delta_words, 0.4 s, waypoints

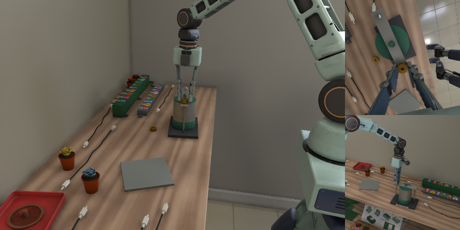R 61 367 1022, 0 100 -1, 98 0 -21, 27. Base. Camera 1391, 1 40 92, 100 -3 0

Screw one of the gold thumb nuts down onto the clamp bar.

R right 0 cw 52 tipright 1 close 9 B500500500
